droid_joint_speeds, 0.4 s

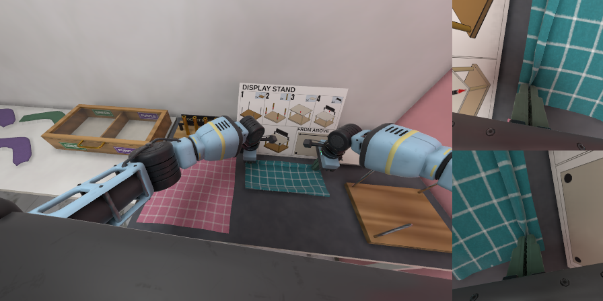R joints 97 40 -106 72 84 -59 -53, 581 -309 819, 13 1 -99, 99 -1 13, 2. L joints 82 -3 -77 48 59 -74 -38, 579 -34 818, 13 -9 -99, -99 -2 -13, 2. Torso joints 473. Base. Head 8 50. Camera 145 11 1389, 64 9 -77, 14 -99 0

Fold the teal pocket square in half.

[0.00, 0.00, 0.00, 0.00, 0.00, 0.00, 0.00, 1.00, 0.00, 0.00, 0.00, -0.01, 0.00, 0.00, 0.00, 1.00, 0.000, 0.000, 0.000, 0.000, 0.00, 0.00]
